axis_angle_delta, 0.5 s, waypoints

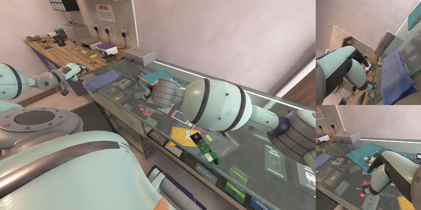R 374 313 97, -10 64 -77, 99 15 -1, 26, tips 15 18 124, 15 75 125, 6 44 75, -10 40 66. L 294 738 88, 49 50 -72, -82 -1 -57, 32, tips 15 -14 124, 15 -79 125, 6 -43 74, -10 -40 67. Camera 112 48 415, 55 42 -72, 60 -80 -1

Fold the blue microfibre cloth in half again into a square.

right position: -0.1 0.1 0.0; rotation: -0.54 -0.84 0.04 0.1; gripper: 2.6; thumb: 0.0 0.0 0.0; index: 0.0 0.0 0.0; middle: 0.0 0.0 0.0; ring: 0.0 0.0 -0.1
left position: -3.8 -0.8 -2.3; rotation: 0.21 -0.96 0.19 21.5; gripper: 3.2; thumb: 0.0 0.0 0.0; index: 0.0 0.1 0.0; middle: 0.0 0.0 0.0; ring: 0.0 0.0 0.0
